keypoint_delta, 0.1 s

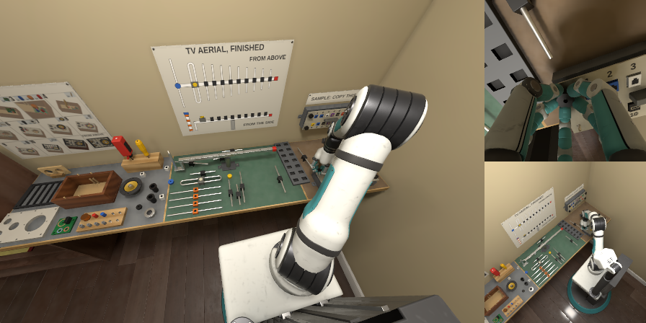R 405 688 520, 3 100 -4, 43 -5 -90, 19, tips 0 -18 145, 17 -6 145, 11 14 145, -10 14 145, -16 -6 145. Base. Camera 758, 0 77 64, 100 0 0

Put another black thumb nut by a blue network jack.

R502502501513499487478500508t500504498i494502497m497494497r502495498l505502497 B500500500
